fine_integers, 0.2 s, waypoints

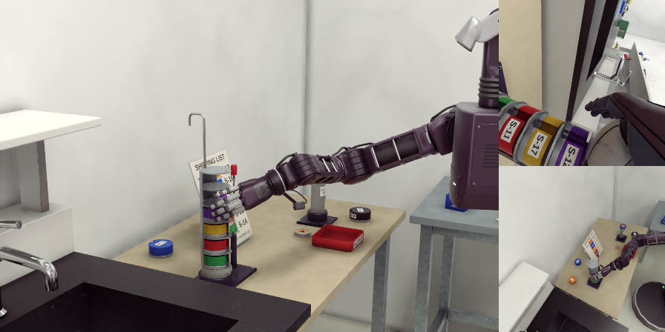R 643 42 194, 82 -30 -48, 34 94 0, 81, tips 8 -17 100, 19 98 100, 4 101 103, -12 107 95, -32 103 72. Base. Camera 391 1507 678, 13 -96 -24, -99 -14 0
64262,4199,19363,3558,20474,-2164,8060,842,-1703,10017,1859,9830,10012,371,10111,10300,-1223,10682,9461,-3197,10342,7159,0,0,0

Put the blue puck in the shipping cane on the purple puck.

60052,3926,21802,3561,20478,-2172,8060,836,-1706,10015,1851,9826,10016,376,10075,10226,-1216,10693,9453,-3187,10341,7159,-7,14,-1
